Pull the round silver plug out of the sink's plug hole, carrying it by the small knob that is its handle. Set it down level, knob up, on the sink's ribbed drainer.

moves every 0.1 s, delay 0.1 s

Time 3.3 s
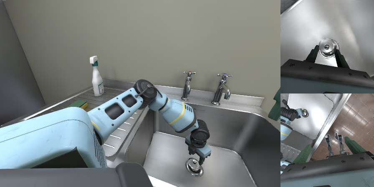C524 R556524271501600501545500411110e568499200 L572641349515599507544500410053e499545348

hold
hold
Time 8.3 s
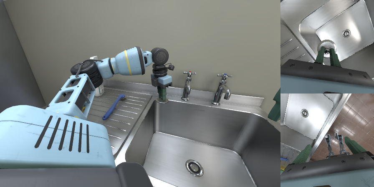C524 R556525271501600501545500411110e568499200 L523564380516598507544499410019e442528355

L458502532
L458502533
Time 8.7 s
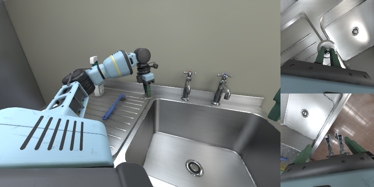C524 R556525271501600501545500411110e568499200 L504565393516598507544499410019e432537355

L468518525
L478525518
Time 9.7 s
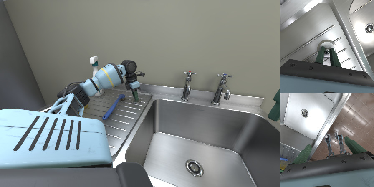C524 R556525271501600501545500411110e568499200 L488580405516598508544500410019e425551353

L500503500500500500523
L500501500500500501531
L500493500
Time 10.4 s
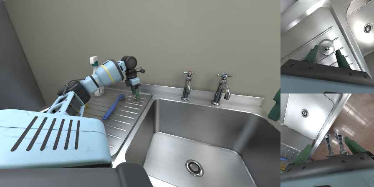C524 R556525271501600501545500411110e568499200 L488573405515599507544500410058e426547354

L500465499
L500479500
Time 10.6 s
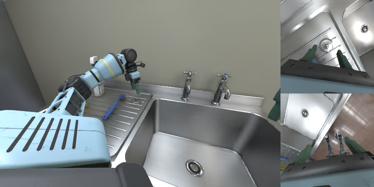C524 R556525271501600501545500411110e568499200 L488564405515599507544500410066e428542354

hold
hold
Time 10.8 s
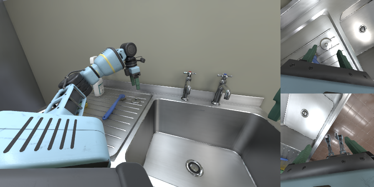C524 R556525271501600501545500411110e568499200 L488558405515599507544500410066e429539354

L500501500
hold
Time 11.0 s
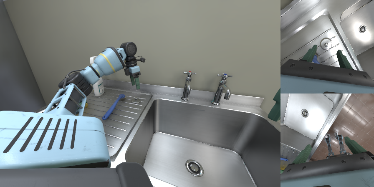C524 R556525271501600500545500411110e568499200 L488558405515599507544500410066e430539354

hold
hold
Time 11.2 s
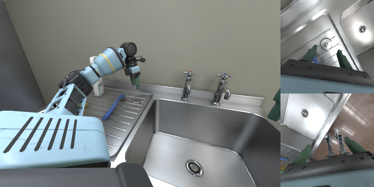C524 R556525271501600501545500411110e568499200 L488558405515599507544500410066e429539354

hold
hold
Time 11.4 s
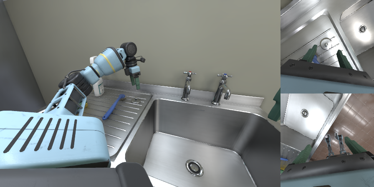C524 R556525271501600501545500411110e568499200 L488558405515599507544500410066e429539354

hold
hold
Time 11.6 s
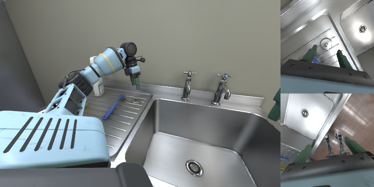C524 R556525271501600501545500411110e568499200 L488558405515599507544500410066e429539354

hold
hold
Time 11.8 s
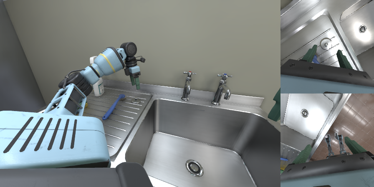C524 R556525271501600501545500411110e568499200 L488558405515599507544500410066e429539354

done
